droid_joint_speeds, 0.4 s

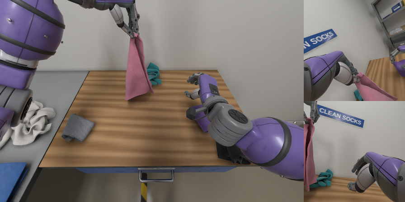R joints 54 55 -54 137 -19 -69 100, 510 -145 978, 66 27 -70, 75 -31 59, 32, tips 15 23 124, 21 70 125, 4 70 125, -12 71 121. L joints 93 30 -33 94 74 -76 -6, 595 58 1144, 20 -30 -93, -56 74 -36, 0, tips 16 -37 125, 21 -51 126, 4 -49 123, -12 -47 120. Torso joints 424. Base. Head 0 50. Camera 166 0 1301, 64 0 -77, 0 -100 0

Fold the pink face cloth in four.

[0.00, 0.00, 0.00, 0.00, 0.00, 0.00, 0.00, 0.67, 0.000, 0.000, 0.000, 0.000, 0.000, 0.000, 0.000, 0.000, 0.000, 0.000, 0.000, 0.000, 0.08, -0.14, 0.05, -0.02, 0.25, -0.04, -0.21, 1.00, 0.000, 0.000, 0.000, 0.000, 0.000, 0.000, 0.000, 0.000, 0.000, 0.000, 0.000, 0.000, 0.000, 0.000, 0.000, 0.000, 0.00, 0.00]
